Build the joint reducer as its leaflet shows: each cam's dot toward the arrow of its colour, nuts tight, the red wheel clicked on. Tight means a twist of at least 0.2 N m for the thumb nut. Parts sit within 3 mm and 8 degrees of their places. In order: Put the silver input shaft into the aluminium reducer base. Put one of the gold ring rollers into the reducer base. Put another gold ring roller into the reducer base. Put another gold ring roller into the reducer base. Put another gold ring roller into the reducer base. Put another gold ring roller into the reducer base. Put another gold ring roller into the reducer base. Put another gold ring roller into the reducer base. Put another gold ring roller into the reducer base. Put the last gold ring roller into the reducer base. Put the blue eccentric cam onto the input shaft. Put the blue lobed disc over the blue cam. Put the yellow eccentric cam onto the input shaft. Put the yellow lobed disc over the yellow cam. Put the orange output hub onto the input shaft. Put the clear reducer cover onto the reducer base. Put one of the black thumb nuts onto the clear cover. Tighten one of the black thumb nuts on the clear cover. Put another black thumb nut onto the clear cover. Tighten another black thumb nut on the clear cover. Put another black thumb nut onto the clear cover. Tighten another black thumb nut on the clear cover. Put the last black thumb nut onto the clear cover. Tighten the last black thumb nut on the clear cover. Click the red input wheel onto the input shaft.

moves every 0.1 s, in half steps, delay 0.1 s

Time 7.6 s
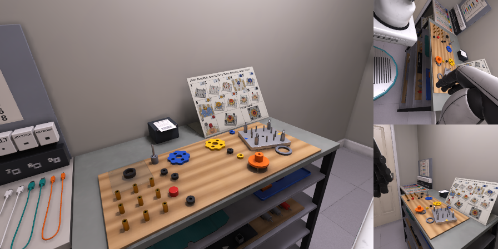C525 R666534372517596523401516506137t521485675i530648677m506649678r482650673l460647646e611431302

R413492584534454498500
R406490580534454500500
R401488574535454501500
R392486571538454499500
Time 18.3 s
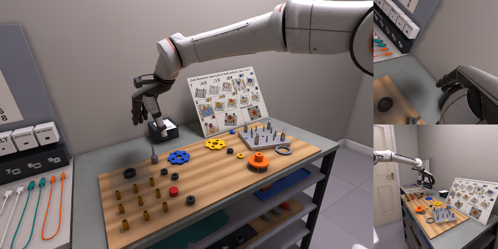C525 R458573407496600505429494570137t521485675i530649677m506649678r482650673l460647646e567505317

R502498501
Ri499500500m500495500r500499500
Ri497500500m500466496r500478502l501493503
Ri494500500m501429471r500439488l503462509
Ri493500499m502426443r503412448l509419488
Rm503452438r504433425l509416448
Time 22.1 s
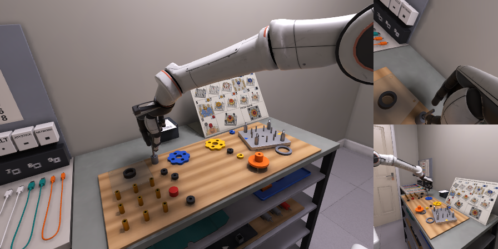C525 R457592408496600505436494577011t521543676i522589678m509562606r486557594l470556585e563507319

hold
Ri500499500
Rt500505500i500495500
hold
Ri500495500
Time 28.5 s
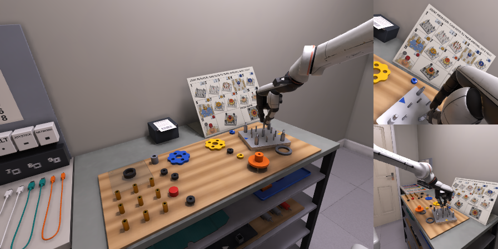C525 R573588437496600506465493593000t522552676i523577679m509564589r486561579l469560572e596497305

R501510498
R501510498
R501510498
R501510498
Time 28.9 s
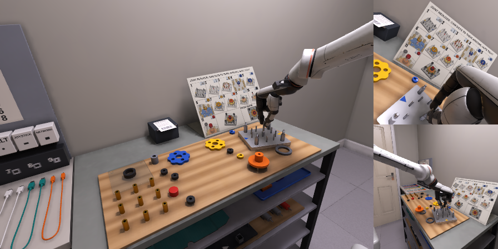C525 R573590437496600506465493593000t522552676i523577679m509564589r486561579l469560572e596497306

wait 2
Rt502506498i501494498
Rt500502499i500498499
Rt500499500i500501500
R498498499t500499500
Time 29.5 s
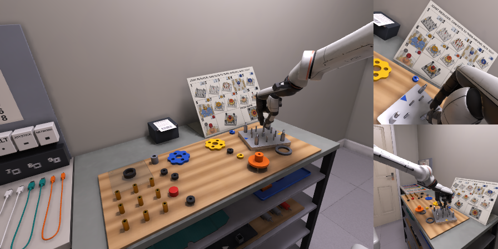C525 R573591437496600506465493593000t521551676i523577678m509564589r486561579l469560572e596497306

Rt500498500i500502500
R500494500t500498500i500503500
R501472498t500495500i499507500m500499502r500499501l500499501
R497450497500498500500t500491500i498512500m500497505r500496504l501498505
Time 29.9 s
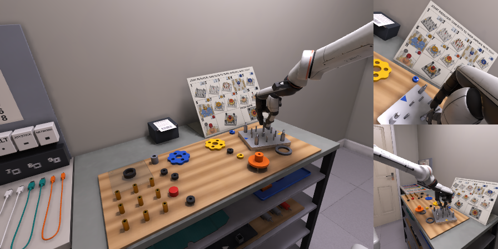C525 R573589437496600506465493593002t521549677i523580678m509564590r486561580l469559572e596497305

R475448486500490500500t500493500m500499505r500497509l500498504
R450460472500482500500t500497500m500499510r500500507l501498508
R429476459501476498500r500499505l500499505
R418488453501472498500m500500505r500500503l500500504
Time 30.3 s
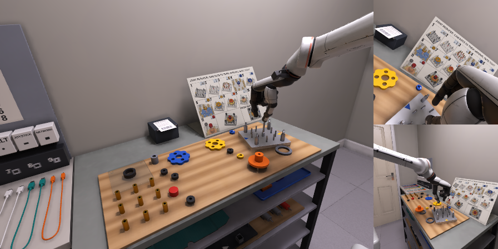C525 R563580432496600506454493588013t521542677i521591679m509561600r486559588l469556580e596496300

R409496449498472499500m500500503r500500503l501500502
R411500451497476501500m500500503r500500503l501500502
R409502450499476502500r500500503l501500502
R409504449499476502500m499500503l500499502
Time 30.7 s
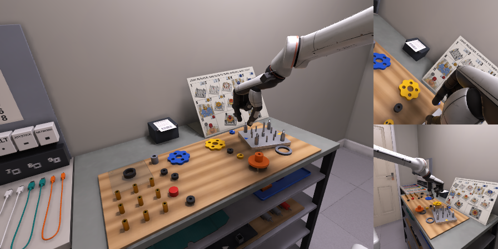C525 R543580421496600505438493578012t521543677i521591679m509561603r486558592l469557583e595496297

R411506449497476501500m499501502r500499502
R411508449497478501500
R409508450499478502500l501500501
R411508451499478502500m500500501
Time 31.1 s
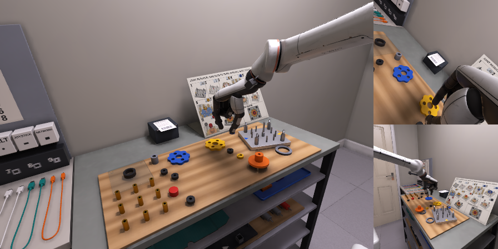C525 R523581410496600504425494566013t521543677i521591679m509562605r486557594l469556584e594496297

R411510451499478502500
R411510449499478502500
R411510449497478501500
R409512450497478501500
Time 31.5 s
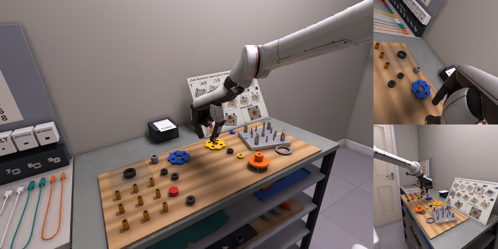C525 R504584399497600503415496553012t521543677i521591679m509562605r486557594l470556585e591496300

R409512450499478502500
R411514451499478502500
R412514452499478502500
R412516452497478501500
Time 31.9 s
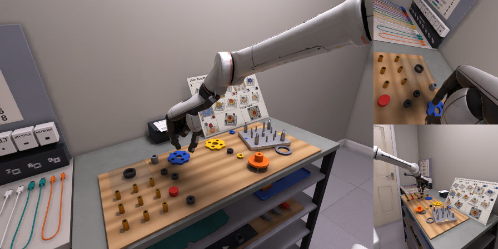C525 R484587389497600503407497538012t521543677i521591679m509562605r486557594l470556585e585497304

R411520451497478503500
R414524454499478504500
R427526460499480502500
R441528467499482502500
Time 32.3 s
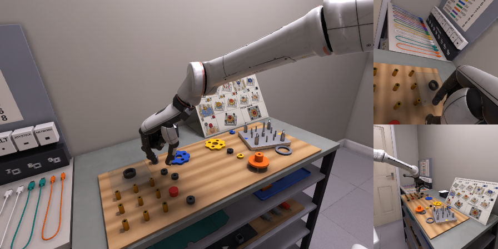C525 R466592379498600501402498522012t521543677i521591679m509562605r486557594l470556585e575500310

R461534477
R478534489499496504500
R491520495
hold
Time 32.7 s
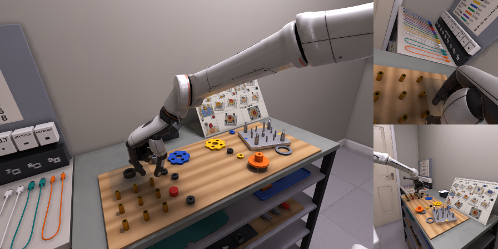C525 R459599375498600501401497517012t521543677i521591679m509562605r486557594l470556585e571502312

R503498499
hold
hold
hold
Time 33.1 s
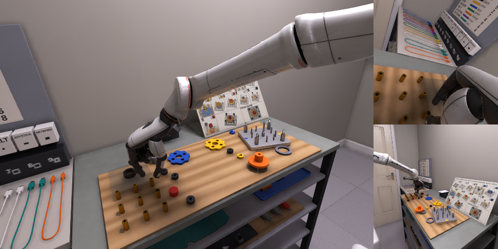C525 R459599375497600501402497517012t521543677i521591679m509562605r486557594l470556585e571502312

R504498501
hold
R504496501
hold
hold
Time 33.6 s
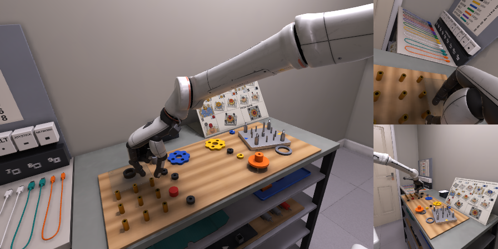C525 R460598376497600501402497517012t521543677i521591679m509562605r486557594l470556585e571502312

hold
R503508499
R503516499
R501522498
R501520498
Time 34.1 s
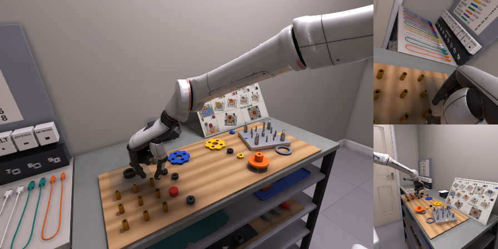C525 R460602376497600501402497517012t521543677i521591679m509562605r486557594l470556585e570502313

R503516499
R503508499
R502502501
hold
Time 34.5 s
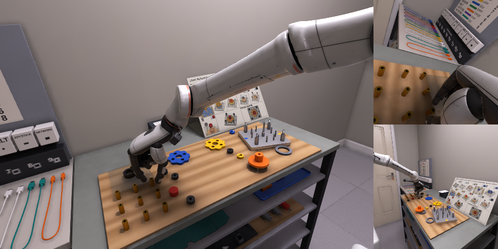C525 R460604375497600501401497517012t521543677i521591679m509562605r486557594l470556585e569503313

hold
R503498499
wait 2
Rt500505500i501493500
hold
Ri501493500
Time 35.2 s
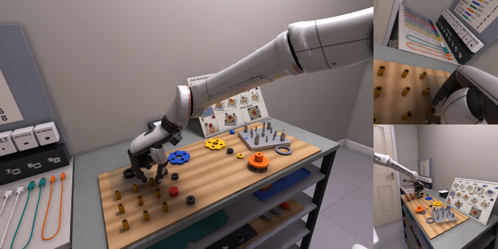C525 R460604375497600501402497517007t521546677i522586679m509562606r486557594l470556585e569503313

Rt500504500i501493500
Rt500504500i501494500
Rt500504500i501493500
Rt500502500i500496499
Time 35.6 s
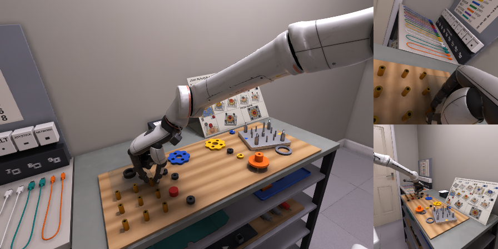C525 R460604375497600501402497517001t521549677i523580679m509562606r486557594l470556585e569503313

Rt501506498i501492497m500500498r500501498l500500498
Rt501512496i501488495m500499495r500500496l500500496
Rt501514495i502488495r500500496l501500496
R502490501t501514496i502487496m500500495r500500496l501501496
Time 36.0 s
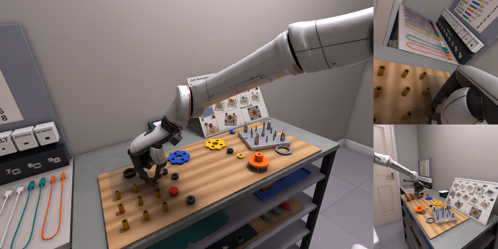C525 R460605375497600501402497517000t522549676i523578678m509561602r486557590l470556581e569503313

R502476501m500500495r500500496l501501496
R510460503500502500500t501511497i502489497r499500496
R524450510500504500500t500507498i501492497m500500496r499501496l500501497
R548446521500508500500t500506499i501494498m500500496r500501496l500501497
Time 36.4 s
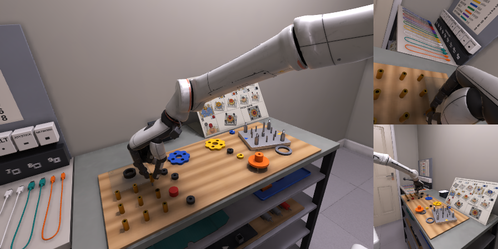C525 R462597377496600501402496518000t522550676i523579679m509561597r486557586l470557577e572501312

R573452533500512500500m500500496r500501497l500501497
R590460541500512500500t500507498i501493498m500501497r500502498l500501498
R597468545498512499500t500509497i501492497m500501497r499502498l500501498
R599472546499512497500t500510497i501490497m500501497r499502498
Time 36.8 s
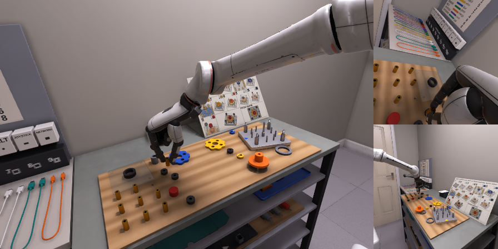C525 R479589385495600501404495527000t522549677i523579679m509563592r486559582l469559574e582498307

R599474546499512497500t501511497i502489497m500501497r499502498
R597476545501512498500t501512496i502488496r500502498l500500499
R597480545501510498500t501513496i502487495
R597480545499510496500
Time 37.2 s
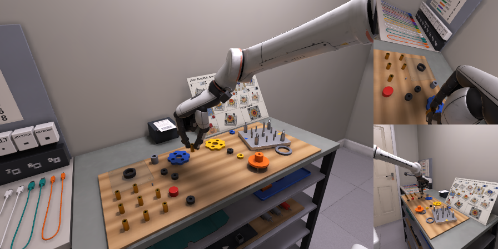C525 R500583395495600502407495536000t521549676i523578678m509564590r486561580l469559573e590496302

R597482545499510496500
R597482545499510497500m500500499
R600484548499510497500
R600482548501512496500
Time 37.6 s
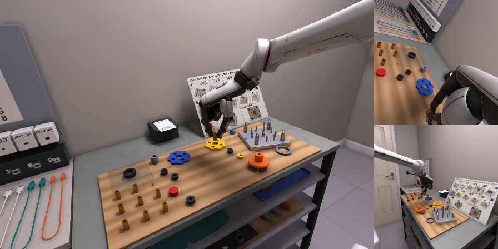C525 R521580405496600501410495543000t521549676i523578678m509564589r486561580l469559573e593496300

R599484546501512496500
R599486546499510497500
R598490548499510497500
R600492548501510498500
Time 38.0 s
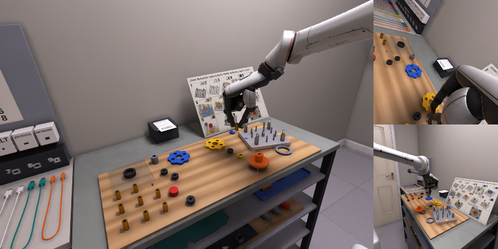C525 R543577415496600502414496550000t521549676i523578678m509564589r486561580l469559573e595496302

R599494546501510498500
R600498548499512497500
R600504548499512497500
R597512545501512496500
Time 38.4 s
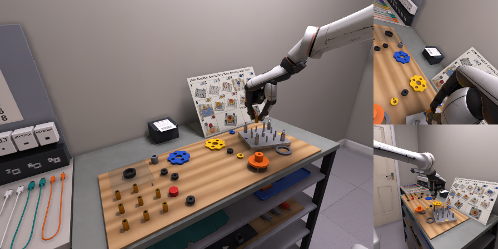C525 R564576425496600501418496557000t521549676i523578678m509564589r486561580l469559573e597497307

R597522545501512496500
R582536538501510498500
R566550531501508498500
R541552517
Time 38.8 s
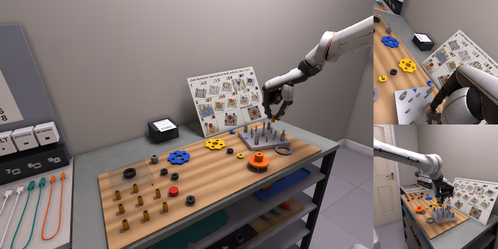C525 R582584434496600502423496563000t521549676i523578678m509564589r486561580l469559573e600499315

R520550508501502498500
R506536502
R500516500
hold
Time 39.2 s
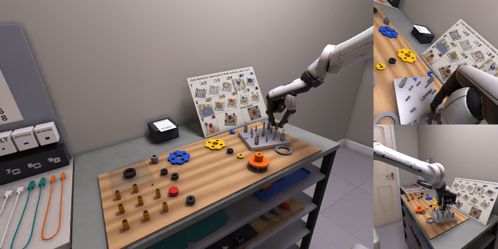C525 R585592435497600502423497564000t521549676i523578678m509564589r486561580l469559573e601500319

Rt500509498i501492498l501501499
Rt500506499i501495499l501500500
Rt500507498m500500502r500499501l501500501
Rl501499502
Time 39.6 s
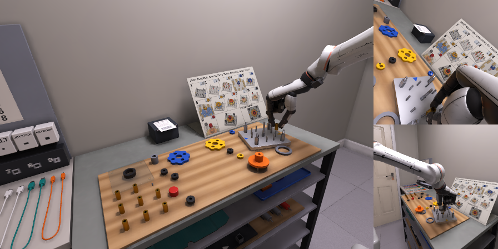C525 R585592435497600502423497564001t521549677i523579679m509564589r486561580l469559573e601500318

R499500497i501493498m500499503r500499502
hold
R499498497
hold
hold
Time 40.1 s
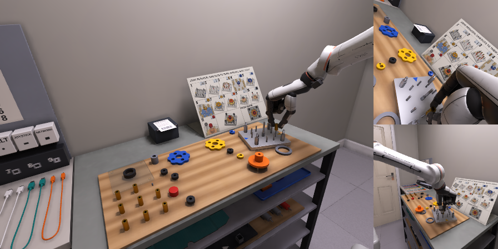C525 R585592435497600502423497564000t521550676i523579679m509563592r486560582l469558574e601500318

hold
R501502496504500508500
R504508493506500514500
R506510495505500512500t501507498i501492497
R503510499
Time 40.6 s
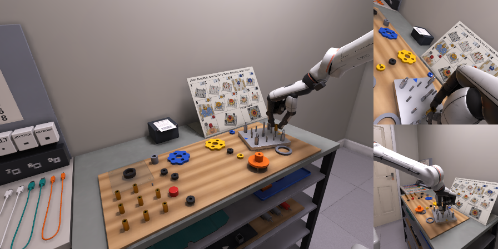C525 R585593434491599505424490564000t521550676i523579679m509563592r486560582l469558574e602500318

R499510497t501506499i501493498
R499510497i501494498
R501510498
R501510498t501507498
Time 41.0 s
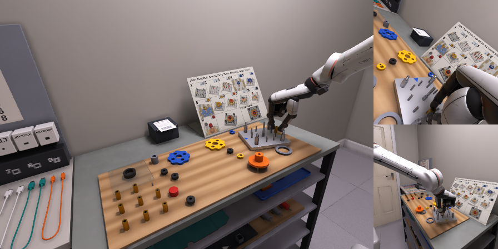C525 R585595434490599505424489564000t521549677i523579679m509563592r486560582l469558574e602500319

R501510498
R499508497
R499510497
R501510498
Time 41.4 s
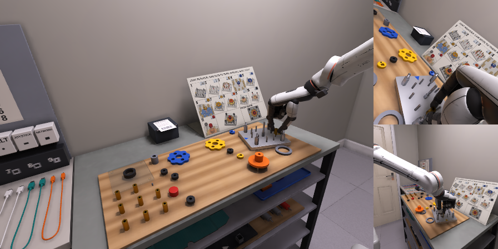C525 R585598434490599505424489564000t521550677i523579679m509563592r486560582l469558574e602500320

R501510498i501492498
R501508498i501493498
hold
hold
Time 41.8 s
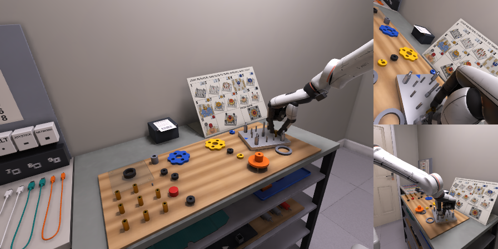C525 R585600434490599505424489564000t521550676i523580679m509563592r486560582l469558574e602501320

Rt501505499i501494498
R499498497t500502499i500497499
Rt500499500i500501500
R499494497t500499500i500501500
R501478498t500498500i500502500
R499456497t500498500i499502500
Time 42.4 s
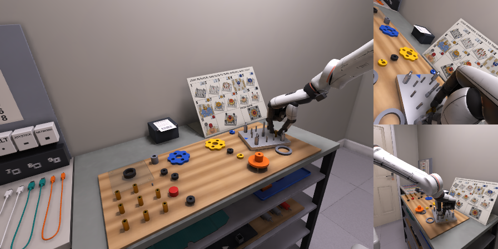C525 R585599434490599505424489564002t521548677i523581679m509563592r486560582l469558574e602500319

R495436496500498500500t500495500i499505500m500500501r500500501
R485426489500492500500t501493500i499510499m500500503r500500504l500500504
R463426476501482498500t500496500i499508499r500500505l500499505
R439428462501472498500t500499500m500497507r499500505
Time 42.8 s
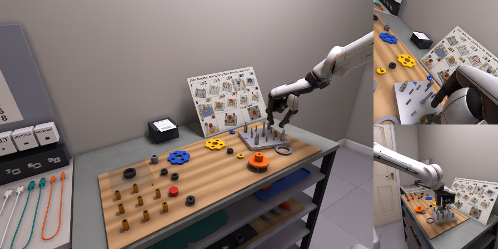C525 R583586433490599505421489560011t521543677i522587678m509563594r486560584l469558576e601499314

R423450453501466498500t500501500m500498506r500496506l500499503
R412468445500464500500m500498506r500497505l500500502
R409484444500466500500r500498505l500500502
R405492441500468500500m500500503l501500502
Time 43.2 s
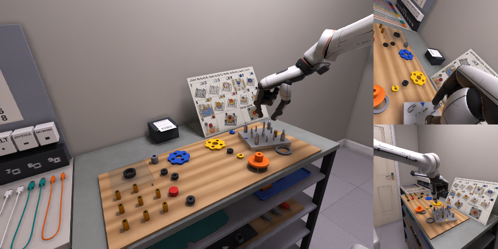C525 R566576422490599504409490539012t521543677i522591678m509560601r486557591l469557580e597497309

R405502441498468499500i500499500m500501503l501500502
R407506442498468499500r500500501
R407510444499470502500m499501502l500499502
R407512442499470502500m499501502
